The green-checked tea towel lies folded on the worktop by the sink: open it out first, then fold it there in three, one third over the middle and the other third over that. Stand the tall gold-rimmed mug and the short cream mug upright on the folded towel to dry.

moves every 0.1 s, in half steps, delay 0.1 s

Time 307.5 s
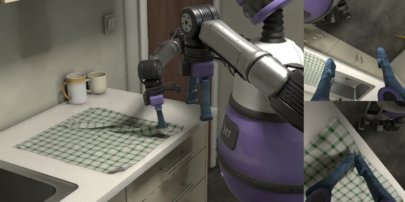C521 R508680663518598501505500400002e530619736 L527612528500600500523500403100e570583466

hold
hold
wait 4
R486506474501512506500
R471514447501524511500
R474522448501528511500
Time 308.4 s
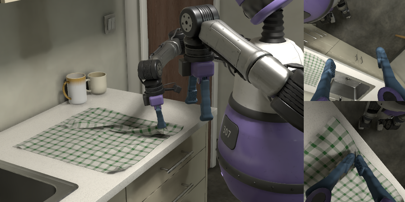C521 R506680661516599501501500400002e528620735 L528612528500600500523500403100e570583466

R482530462501528511500
R488530474500524509500
R490524482499518507500
R495512491499510503500
hold
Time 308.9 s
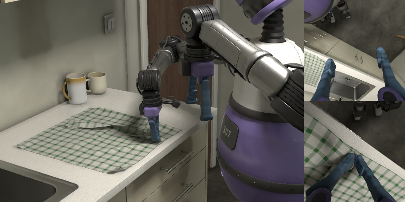C521 R501687651507600499478501402002e520625728 L527612528500600500523500403100e570583466

hold
hold
hold
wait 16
R500500500500500500540
R500500500500500500540
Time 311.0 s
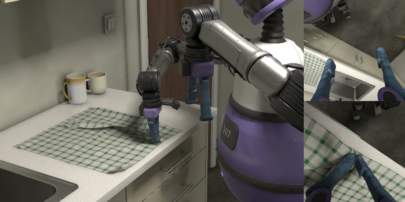C521 R501687651507600499476501403002e520626728 L527612528500600500523500403100e570583466

R500500500500500500540
R500502500500500500540
R500502500500500500539
R500500500
hold
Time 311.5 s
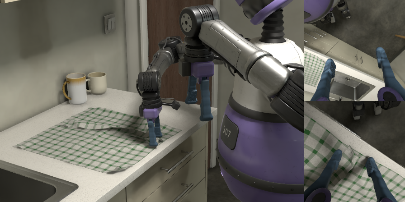C521 R501688651507600499476501403068e520626728 L527612528500600500523500403100e570583466

hold
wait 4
R497500490498500501500e493498495
R488500470495500503500e480502484
R481500449491500505500e469508473
R477500437489502504500
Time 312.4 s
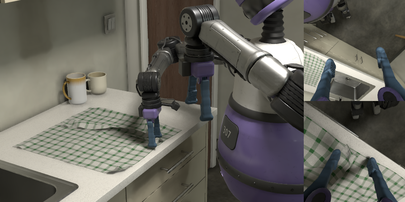C521 R500688648506600497477499403067e518626727 L527612528500600500523500403100e570583466

R479488441489500504500
R487466464492500502500
R495452482
R500456496498500501500
R500468500
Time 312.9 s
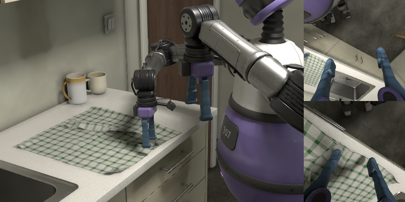C521 R496681636504599490476491403067e511626720 L527612528500600500523500403100e570583466

R501486502
hold
hold
R482500530504504500478
R466498562508508502500
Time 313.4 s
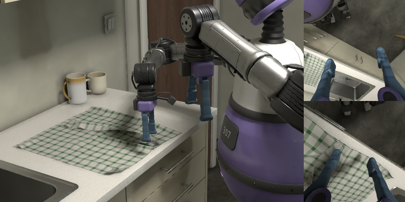C521 R496677636503599489476490403067e511625721 L527612528500600500523500403100e570583466

R456498581511510503500
R451500590513510502500
R450504589511512503500
R456508581508512502500
R464514568505508502500
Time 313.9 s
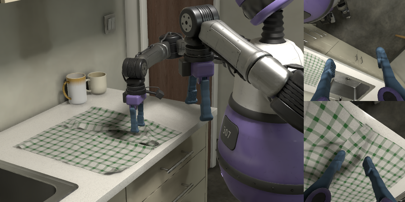C521 R484677657501600498467498405045e520621730 L527612528500600500523500403100e570583466

R474516548503506501500
R487510526
hold
R500500500
hold
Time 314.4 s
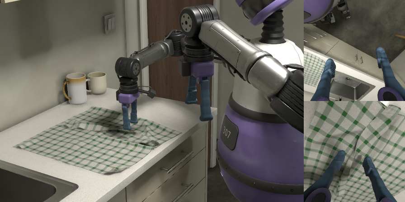C521 R478680669500600500463500407045e525620733 L527612528500600500523500403100e570583466

hold
hold
R500518500
R500534500
R500538500
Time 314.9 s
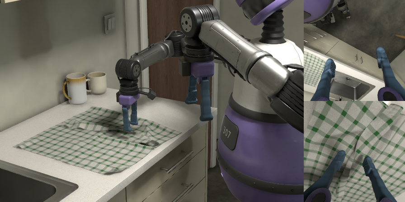C521 R479683668500600501463501407045e525621733 L527612528500600500523500403100e570583466

R500534500e496500497
R500520500e496496497
hold
hold
hold
R500500500500500500460
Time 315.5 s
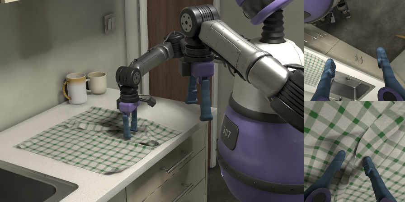C521 R478688668500600500463501407045e524621733 L527612528500600500523500403100e570583466

R500500500500500500460
R500500500500500500460
R500500500500500500473
hold
hold
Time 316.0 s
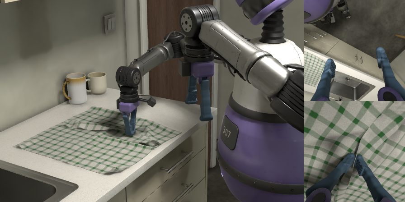C521 R478688668500600501463501407001e524621733 L527612528500600500523500403100e570583466

hold
hold
hold
hold
hold
hold
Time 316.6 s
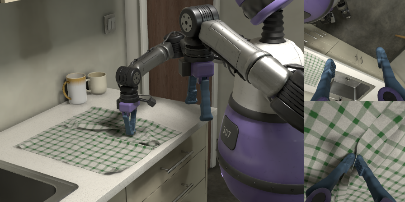C521 R478688668500600500463500407001e524621733 L527612528500600500523500403100e570583466

hold
hold
hold
hold
hold
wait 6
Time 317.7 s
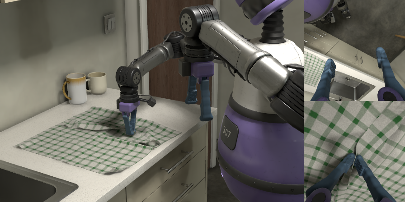C521 R478688668500600500463500407001e524621733 L527612528500600500523500403100e570583466

hold
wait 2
R499498498502500499500
R497486495509502495500
R494474489516506491500
R489470483523508488500
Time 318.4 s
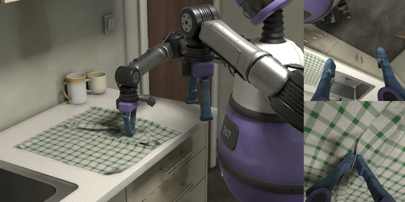C521 R478687668502600503463504407001e523622731 L527612528500600500523500403100e570583466

R486472478528508485500
R482478476528510485500
R481486474528510485500
R482496471529510486500e442502427
R481504469530510488500e444490423
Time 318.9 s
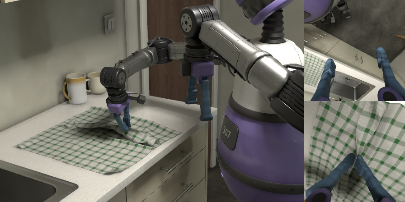C521 R474681662517595526457531415001e507624716 L527612528500600500523500403100e570583466

R483512473526510490500e454488429
R483518477524510494500e461486433
R486522483518508495500e470486446
R491522487511506499500e482490462
R496514493504502500500e493496483
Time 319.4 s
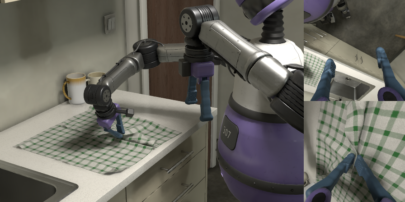C521 R469684656528585545454553429001e494621698 L527612528500600500523500403100e570584466

R499504498e497496495
hold
hold
hold
R500500500
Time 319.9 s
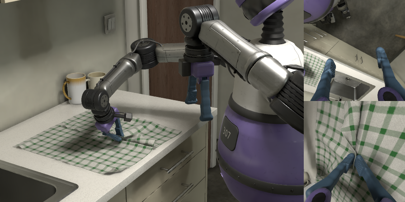C521 R469686655529584547453555431001e493620695 L527612528500600500523500403100e570584466

hold
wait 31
R499502498488502502527e506492515
R501502497475502505500e515482535
R503504496470502507500
R504506495467502507500
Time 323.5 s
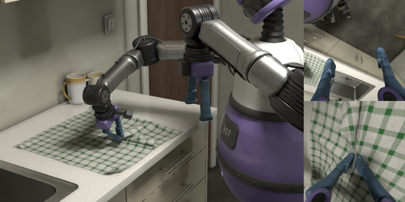C521 R469686654527589536451545425008e495618699 L527612528500600500523500403100e570583465

R504504495463502504500
R503502494462502502500
R508502493463502500500
R512502493462504498500
R513502495464504497500
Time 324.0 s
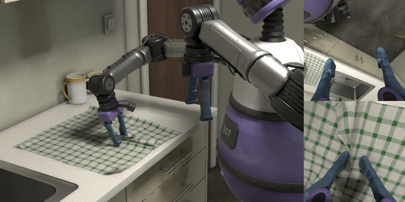C521 R471687652525597504449516416028e503619712 L527612528500600500523500403100e570583465

R511500494467502498500
R511500494473502497500
R507500496480502497500
R504500498488502500500
hold
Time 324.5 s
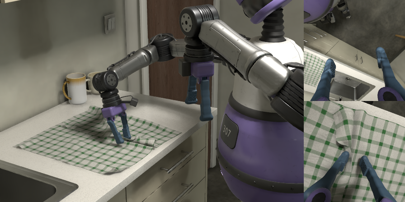C521 R473687651526594479447496415028e511621721 L527612528500600500523500403100e570583465

hold
hold
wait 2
R516500496495500498516
R531500490490500499500
R542500486487500501500
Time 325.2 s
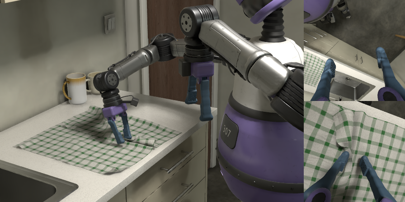C521 R475687651527593476447494416031e512621723 L527612528500600500523500403100e570583465

R545498482486500503500
R544496476488500507500
R539494472490498510500
R534494466493496515500
R527494462498496522500
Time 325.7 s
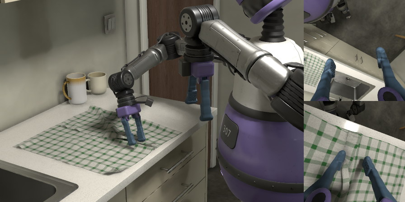C521 R486686645522591466448482417044e519621728 L527612528500600500523500403100e570583465

R515494457504498523500
R502494453508498523500
R492496452510498522500
R486498453511498519500
R482500455510498515500e454498454
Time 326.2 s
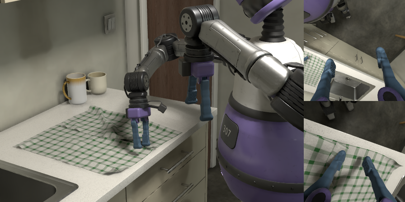C521 R489685633503595470455475414044e514622724 L527612528500600500523500403100e570583465

R479500457511500512500e453496448
R478494460512502509500e457500446
R478486464513502507500
R480470477514500504500
R485460490513500499500
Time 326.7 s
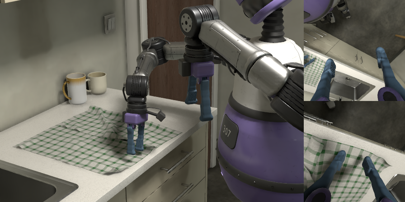C521 R483684622493598481457480412044e502622710 L527612528500600500523500403100e570583465

R487456498512500498500
R488462500510500497500
R495478498505500497500
hold
R500500500
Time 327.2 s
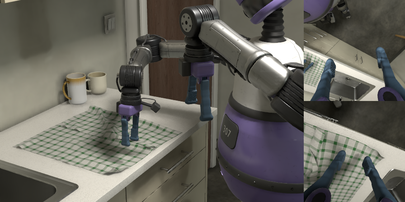C521 R480674620495599491457490410044e497617704 L527612528500600500523500403100e570583465

hold
R495500503501500502494
R466498509503498505500
R434496520506496511500
R410496527509494513500
R400494530510494515500e493486488
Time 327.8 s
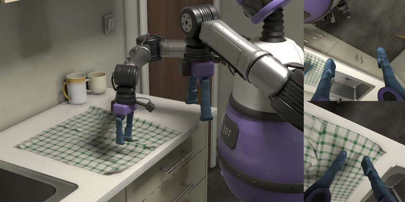C521 R473673622491599493459490409038e497617704 L527612528500600500523500403100e570583465

R395494530510494518500e492486486
R395494530511494519500e491490484
R394494531510494518500e490492482
R393492529510494518500e488490479
R395492530511494519500 Le500500500
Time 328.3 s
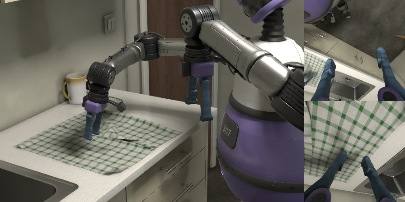C521 R444672631477597502465494406038e495614700 L527612528500600500523500403100e570583465

R394492531511494519500
R394496531512492521500
R395506530512492521500
R395512528509492520500
R397520529506494519500
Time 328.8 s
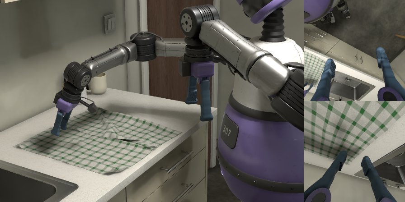C521 R416671640460591510472498404038e492613692 L527612528500600500523500403100e570583465

R398526531506494519500
R400530530507492521500
R409536525505492522500
R425542521504494520500
R452542513503496514500
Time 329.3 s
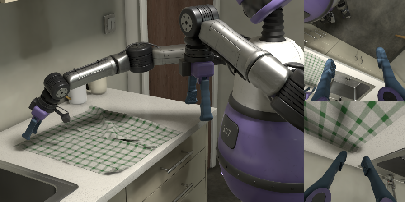C521 R389678648445582512478500402038e489620679 L527612528500600500523500403100e570583465

R475540505
R489536501
R496530500
R499518498
hold
